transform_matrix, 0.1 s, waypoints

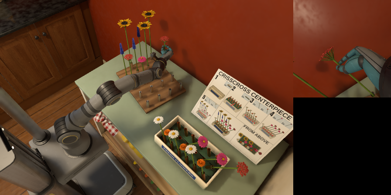R 753 73 233, 51 86 -5, 86 -50 5, 0, tips 13 32 104, 14 47 105, 5 36 58. Base. Camera 51 -544 1017, 39 43 -81, 74 -68 -1
matrix: -0.012 0.863 0.505 0.753 0.070 -0.503 0.861 0.073 0.997 0.045 -0.054 0.233; gripper: 0.000; thumb: 0.013 0.032 0.104; index: 0.014 0.047 0.105; middle: 0.005 0.036 0.058
base: 0.000 0.000 0.000

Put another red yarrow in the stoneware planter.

matrix: -0.013 0.862 0.507 0.753 0.069 -0.505 0.860 0.073 0.998 0.046 -0.053 0.272; thumb: 0.013 0.036 0.103; index: 0.014 0.043 0.104; middle: 0.005 0.036 0.057
